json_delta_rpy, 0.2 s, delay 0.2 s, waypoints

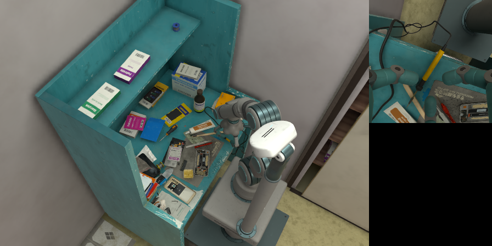R 240 -240 44, 1 1 -100, 16 99 1, 45, tips 0 -33 161, 28 16 161, -28 16 161. Camera -73 701 1677, 29 -46 -84, -85 -53 -1

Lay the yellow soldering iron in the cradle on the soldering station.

{"arm": {"position": {"x": 0.3, "y": -0.6, "z": -0.4}, "rotation": {"roll": -0.3, "pitch": 0.1, "yaw": -0.8}, "thumb": {"thumb_x": 0.0, "thumb_y": 0.1, "thumb_z": 0.3}, "index": {"index_x": 0.3, "index_y": 0.1, "index_z": 0.2}, "middle": {"middle_x": -0.4, "middle_y": 0.1, "middle_z": 0.2}}}
